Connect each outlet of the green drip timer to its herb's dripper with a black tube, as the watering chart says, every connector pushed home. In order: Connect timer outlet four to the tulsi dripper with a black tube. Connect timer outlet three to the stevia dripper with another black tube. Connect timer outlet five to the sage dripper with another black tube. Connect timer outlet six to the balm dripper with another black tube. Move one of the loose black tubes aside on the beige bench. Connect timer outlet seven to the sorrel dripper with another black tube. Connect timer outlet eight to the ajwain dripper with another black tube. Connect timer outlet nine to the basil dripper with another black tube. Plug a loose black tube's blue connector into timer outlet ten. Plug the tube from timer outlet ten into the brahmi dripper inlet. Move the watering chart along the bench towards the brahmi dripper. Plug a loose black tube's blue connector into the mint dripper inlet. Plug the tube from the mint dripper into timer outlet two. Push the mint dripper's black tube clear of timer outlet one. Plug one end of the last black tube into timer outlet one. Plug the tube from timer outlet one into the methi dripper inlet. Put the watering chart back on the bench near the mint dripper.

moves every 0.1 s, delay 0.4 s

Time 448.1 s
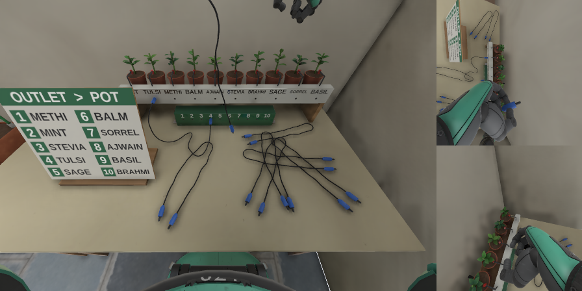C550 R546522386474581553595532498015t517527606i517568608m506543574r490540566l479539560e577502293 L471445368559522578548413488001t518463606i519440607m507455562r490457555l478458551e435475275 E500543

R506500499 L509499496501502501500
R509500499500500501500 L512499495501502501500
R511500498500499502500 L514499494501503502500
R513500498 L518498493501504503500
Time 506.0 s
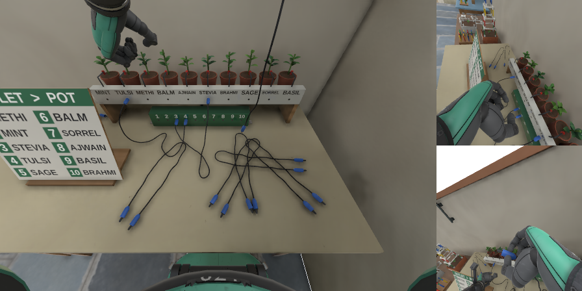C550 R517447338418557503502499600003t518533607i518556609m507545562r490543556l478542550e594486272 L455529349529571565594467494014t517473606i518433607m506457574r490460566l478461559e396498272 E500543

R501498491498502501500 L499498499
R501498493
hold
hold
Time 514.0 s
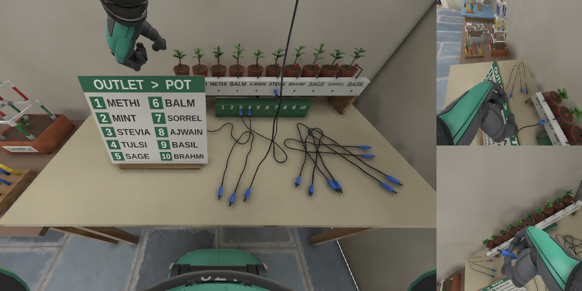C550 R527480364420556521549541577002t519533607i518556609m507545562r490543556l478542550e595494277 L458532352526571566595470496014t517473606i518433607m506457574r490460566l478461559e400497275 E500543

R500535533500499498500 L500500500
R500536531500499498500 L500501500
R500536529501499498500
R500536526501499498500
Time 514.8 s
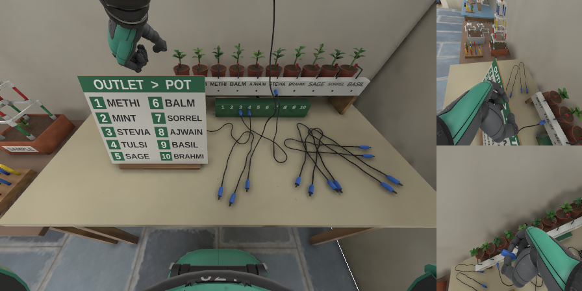C550 R527510393422560515546541579002t519534607i518556609m507545562r490543556l478542550e582504291 L458533352526571566595470496014t517473606i518433607m506457574r490460566l478461559e400498276 E500543

R500525513501500498500t501517490i504483487r499501499
R500523511501500498500t501513493i503487490m500501499
R500520509501500498500t500512493i503487491
R500518508
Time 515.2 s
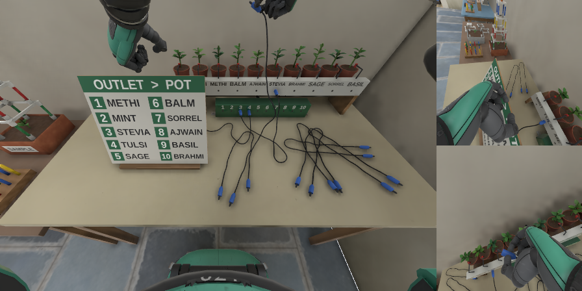C550 R527523401423563514546539580002t519534608i519556610m507545562r490543556l478542550e576510295 L458533352526571566595470496014t517473606i518433607m506457574r490460566l478461559e400498276 E500543

R500515506501500499500t500512494m500500501
R500512504
R501509503501500499500
R500506503
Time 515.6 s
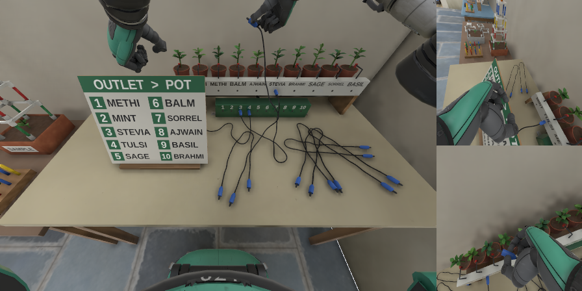C550 R527533405425565514546537581003t519533607i518556609m507546562r489544555l478542550e573514297 L458533352526571566595470496014t517473606i518433607m506457574r490460566l478461559e400498275 E500543

R500503501
R500501500
hold
hold
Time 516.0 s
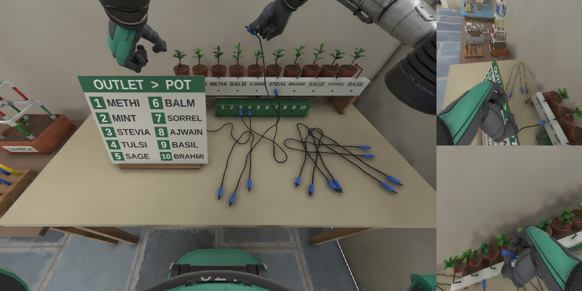C550 R527538407425565514546535581003t519533607i518556609m507546562r489544555l478542550e572517298 L458533352526571566595470496014t517473606i518433607m506457574r490460566l478461559e400498275 E500543

L499494499
R500498499 L497490499
R500497492499499500500 L493495498501500499500
R499496484 L490504496
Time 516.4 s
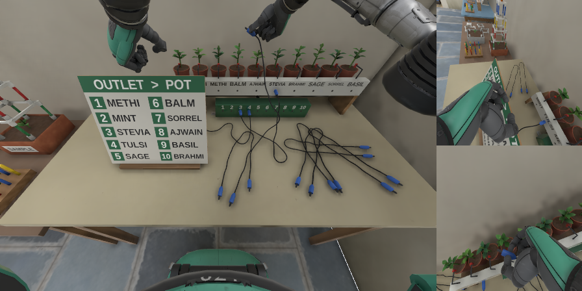C550 R527539407426565514546535581003t519533607i518556609m507546563r489544555l478542550e571517298 L458533352526571566595470496014t517473606i518433607m506457574r490460566l478461559e400498276 E500543

R499495476e533493488 L491506496
R499493469499499499500t500514493i503486491r500499500e535493485 L494503497500501500500
R499493465499498499500t501516491i504484489e533496485 L496502498
R498494465499498500500t501518490i504482487e530496484 L496503498
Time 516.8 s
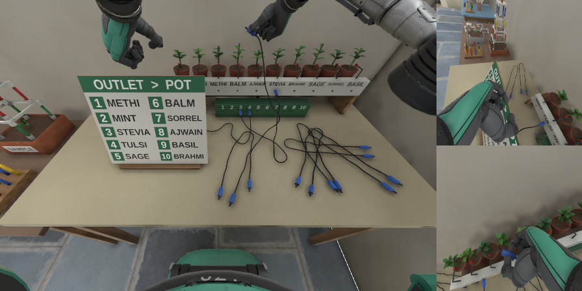C550 R527538405425565513546536581003t519533607i518556609m507546563r489544555l478542550e573517298 L456531351526570567595469495014t517473606i518433607m506457574r490460566l478461559e399498274 E500543

R498494464498498500500t502520488i505481485 L496502499
R498492462498497500500t502522486i505479483
R498492460498497500500t502524484i506477481 L498500499
R499492460 L498499499
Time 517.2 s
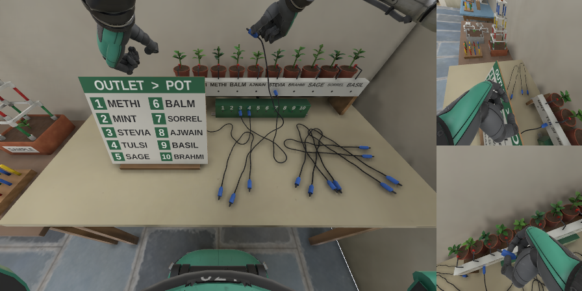C550 R527536393426566513546535582003t519533607i518556609m507546563r490543555l478542550e587515293 L454533351527570566595469494014t517473606i518433607m506457574r490460566l478461559e395499273 E500543

R499493461499498500500 L498499499500501499500
R498493461498498499500 L498500499
R498493461498498499500 L498500499
R498493461499498500500 L498500499
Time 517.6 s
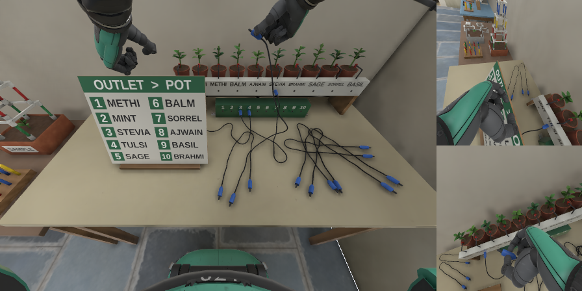C550 R526533377426566510544537582003t519533607i518556609m507546563r490543555l478542550e598513285 L453534350527570566595469495014t517473606i518433607m506457574r490460566l478461559e395500272 E500543

R498493460499498500500
R498493460499498499500 L499499499
R498493460499498499500e513498482 L498499499
R498493461499498500500e513498481 L497500499
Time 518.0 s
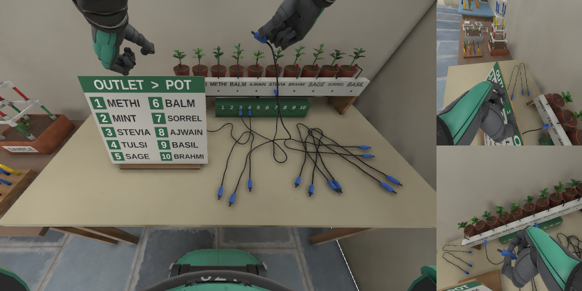C550 R526530361426567508543537582003t519533607i518556609m507546563r490543555l478542550e607513277 L452533350528570566594468494014t517473606i518433607m506457574r490460566l478461559e393501271 E500543

R498493462e511499483 L498500499
R498491464e509499485 L499500499
R498487468e506497488 L499500499
R497482473e502493492 L498500499
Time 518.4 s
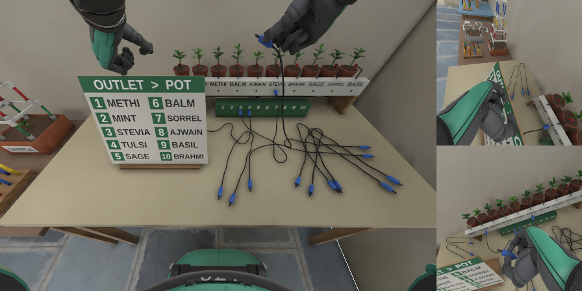C550 R525527344426567507542537583003t519534607i518556609m507546563r490543555l478542550e613513270 L451533350528570566594468494014t517473606i518433607m506457574r490460566l478461559e393501270 E500543

R495478478500499500500
R495475482 L497499500
R494472486501500500500t502520488i505480485 L497500500500501500500
R494468490t501516491i504484488m500500499r500501499l500501499 L498500499
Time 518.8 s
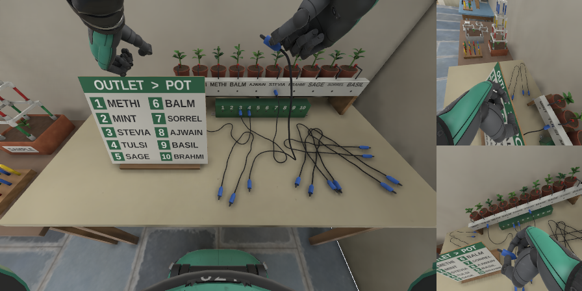C550 R524523330426567506541538583003t519534607i518556609m507546563r490543555l478542550e617512263 L450534349528570566595468494014t517473606i518433607m506457574r490460566l478461559e392501270 E500543

R493463495501500501500t500512494i503487491l500501500 L498500499
R493459500501500502500 L498499499501500499500
R493457502502501502500l501500501 L498499499
R492456502502501502500e484478506 L498500499
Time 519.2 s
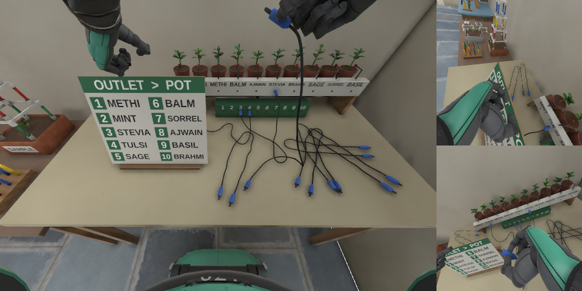C550 R522512323426567507541537583003t519534607i518556609m507546563r490543555l478542550e616508262 L449534349529570566594468493014t517473606i518433607m506457574r490460566l478461559e391502269 E500543

R492456502502501502500 L498500499
R493457502502501502500t500513493i503486491m500500501r500499501 L498500499
R493457502503501502500i503487491 L498499499
R492457502503501501500l500499500 L498500499500501499500
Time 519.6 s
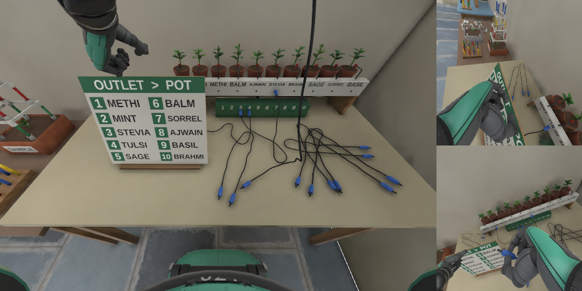C550 R519492323424564510541536584003t519533607i518556609m507546562r490544555l478543550e610499266 L449533349529569566594467493014t517473606i518433607m506457574r490460566l478461559e390502268 E500543

R492456502502502502500t500512494 L498500499
R492456501502502502500t500513493i503486490 L498500499
R492458501502501501500 L498499500
R493460501502501501500t501516492i504484489e476478498 L498499500
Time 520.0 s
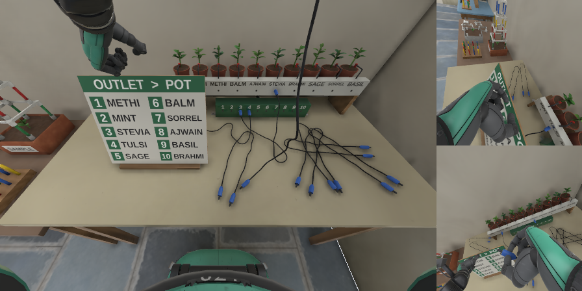C550 R516476324423562512541535584003t518533607i518556609m507546562r490543556l478542551e604492268 L448533348529569566594467492014t517473606i517433607m506457574r490460566l478461559e390502268 E500543

R495469501t501518490i504482487e482483496
R497480500t501517490i504483487 L499500499
R498491500501500501500t501515492i504485489
Rt500512494i503487491
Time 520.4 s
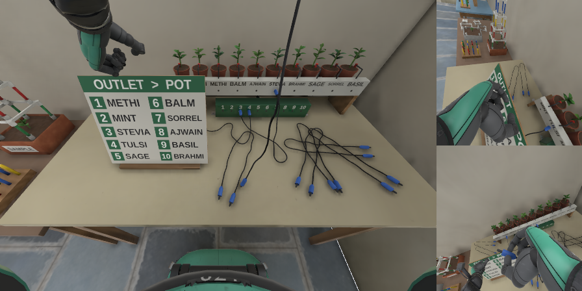C550 R513458325422561515542534584003t518533607i519556609m507546563r490543556l478542550e594483269 L447533348530568566594466492014t517473606i518433607m506457574r490460566l478461559e389503267 E500543

hold
hold
hold
R500499500
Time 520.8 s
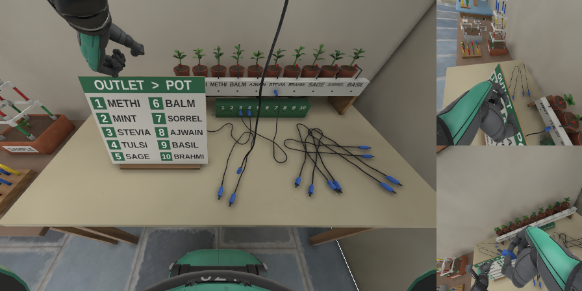C550 R511451326422560516542533584003t518533607i518556609m507546563r490543556l478542550e588478269 L447534348530568566594466492014t517473606i518433607m506457574r490460566l478461559e389503267 E500543

hold
hold
hold
hold
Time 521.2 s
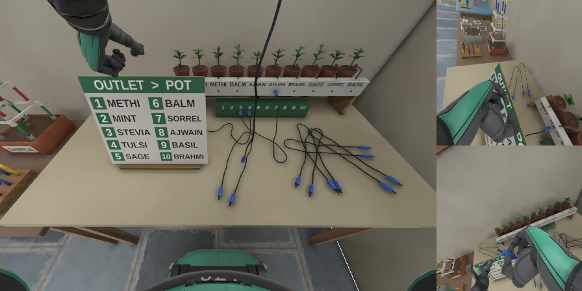C550 R511451326421560516542533584003t518533607i518556609m507546563r490543556l478542550e588478269 L447534348530568566594466492014t517473606i518433607m506457574r490460566l478461559e389503267 E500543

hold
hold
hold
hold
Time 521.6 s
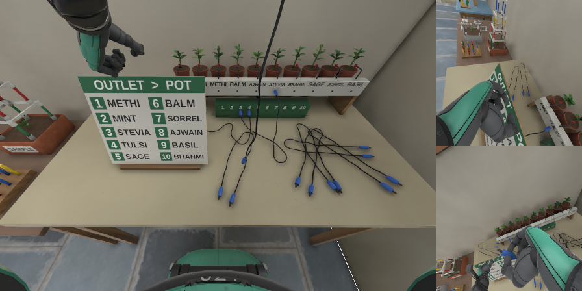C550 R512451326421560516542533584003t518533607i518556609m507546563r490543556l478542550e588478269 L447534348530569566594466492014t517473606i518433607m506457574r490460566l478461559e389503267 E500543

hold
hold
hold
hold
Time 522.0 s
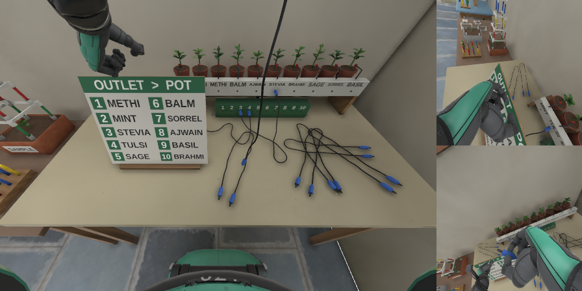C550 R511451326421560516542533584003t518533607i518556609m507546563r490543556l478542550e588478269 L447534348530568566594466492014t517473606i518433607m506457574r490460566l478461559e389503267 E500543

hold
hold
hold
hold
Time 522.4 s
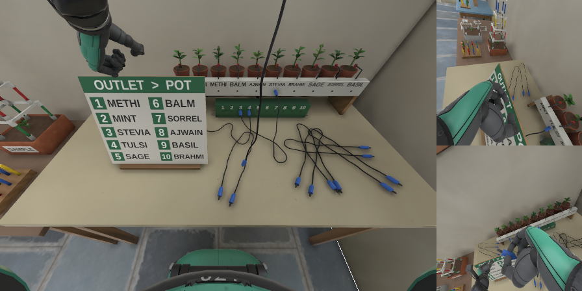C550 R511451326421560516542533584003t518533607i518556609m507546563r490543556l478542550e588478269 L447534348530568566594466492014t517473606i518433607m506457574r490460566l478461559e389503267 E500543

hold
hold
hold
hold
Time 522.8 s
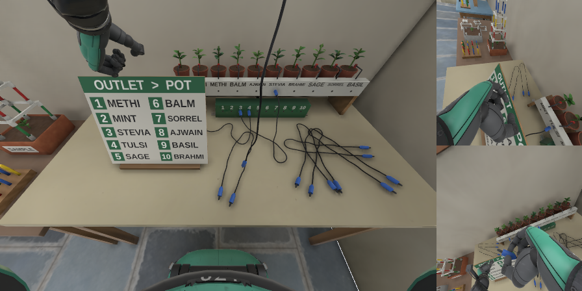C550 R511451326421560516542533584003t518533607i518556609m507546563r490543556l478542550e588478269 L447534348530569566594466492014t517473606i518433607m506457574r490460566l478461559e389503267 E500543

hold
hold
hold
hold
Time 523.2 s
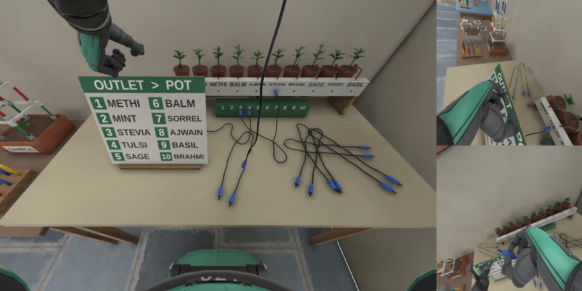C550 R511451326421560516542533584003t518533607i518556609m507546563r490543556l478542550e588478269 L447534348530568566594466492014t517473606i518433607m506457574r490460566l478461559e389503267 E500543

hold
hold
hold
hold
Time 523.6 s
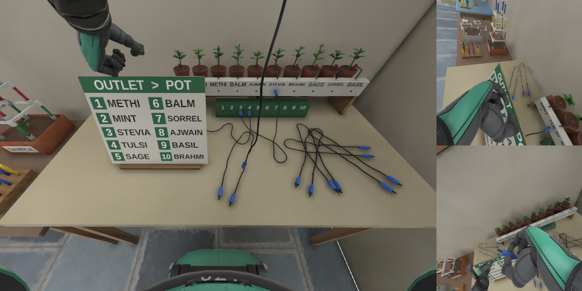C550 R511451326421560516542533584003t518533607i518556609m507546563r490543556l478542550e588478269 L447534348530568566594466492014t517473606i518433607m506457574r490460566l478461559e389503267 E500543

hold
hold
hold
hold
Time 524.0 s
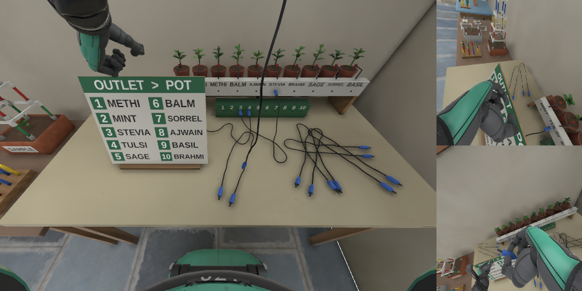C550 R511451326421560516542533584003t518533607i518556609m507546563r490543556l478542550e588478269 L447534348530568566594466492014t517473606i518433607m506457574r490460566l478461559e389503267 E500543

hold
hold
hold
hold
hold
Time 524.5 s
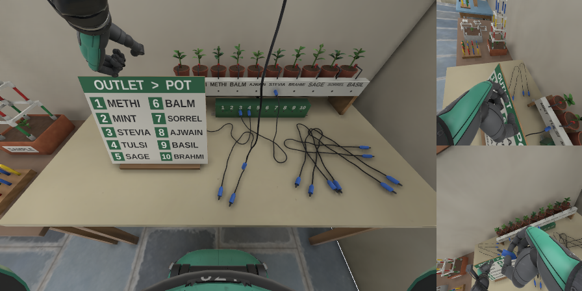C550 R511451326421560516542533584003t518533607i518556609m507546563r490543556l478542550e588478269 L447534348530568566594466492014t517473606i518433607m506457574r490460566l478461559e389503267 E500543

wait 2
R500499499 L493498500499500500500
R499498498501498501500 L484496501498501499500
R498496496503496503500 L471493502497502498500
R497495495505493504500 L460491502496503497500
R497493495506491505500 L453489502495504495500e482511474
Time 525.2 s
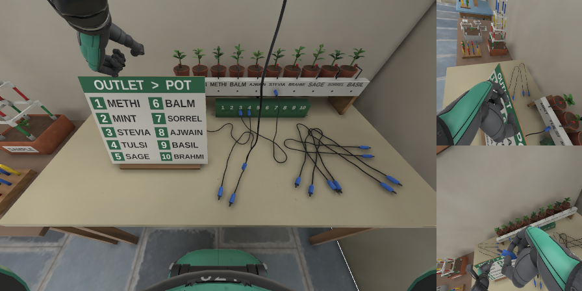C550 R511451326421560516542533584003t518533607i518556609m507546563r490543556l478542550e588478269 L447534348530569566594466492014t517473606i518433607m506457574r490460566l478461559e389503267 E500543

R497493495506490506500 L452489502495504495500
R498493495506491507500 L453489502495504496500
R499494495505492506500 L456491502495504496500
R499496497503494504500 L466493502
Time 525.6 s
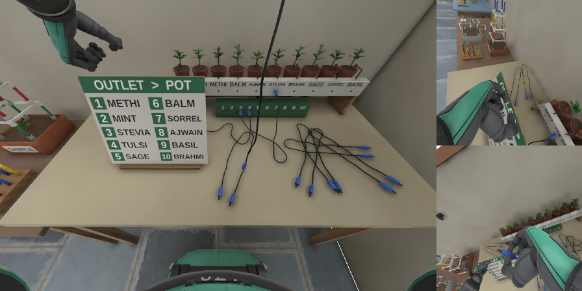C550 R510449324418556513535530589003t518533607i518556609m507546563r490543556l478542550e590480269 L433531349535571561592463491014t517473606i518433607m506457574r490460566l478461559e383507261 E500543

R499497498501497502500 L477495501499501499500
L489497500
R500499499500499501500
hold
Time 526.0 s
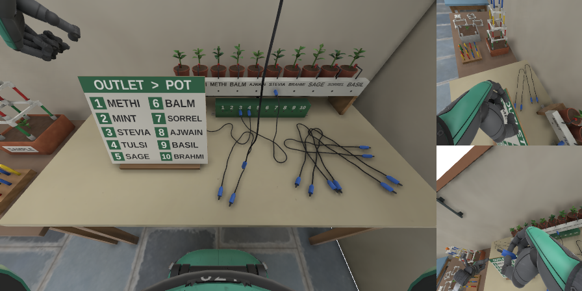C550 R509446322412548506521526594003t518533607i518556609m507546563r490543556l478542550e593484270 L414527349543572554589456488014t517473606i518433607m506457574r490460566l478461559e378512252 E500543

R500500500500500500500 L501500500
R500500500
hold
B500499496
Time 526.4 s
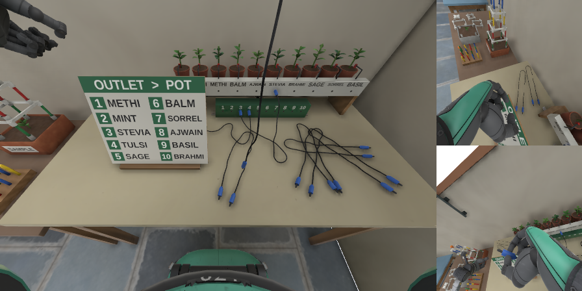C550 R509446322411546505518525595003t518533607i518556609m507546563r490543556l478542550e594485270 L410526349544572553589455488014t517473606i518433607m506457574r490460566l478461559e377513250 E500543

B501494485
B503488470
B505482455
B505477442
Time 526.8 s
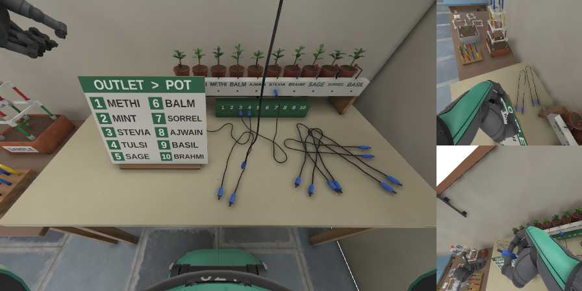C550 R509446322411546505518525595003t518533607i518556609m507546563r490543556l478542550e594485271 L410526349544572553589455488014t517473606i518433607m506457574r490460566l478461559e377513250 E500543

B505473433
B505472429
B506472429
B505474433
